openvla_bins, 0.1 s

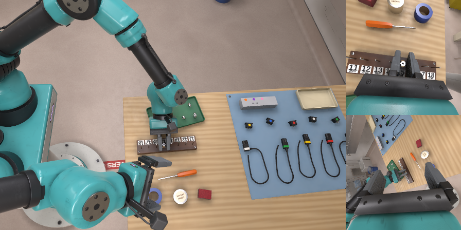R -36 157 575, 61 10 78, -24 97 7, 94. L -31 109 893, 3 97 23, -99 6 -12, 17. Camera 891, 9 -44 -89

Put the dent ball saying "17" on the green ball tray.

128 128 128 128 128 128 255 129 127 125 128 128 128 35
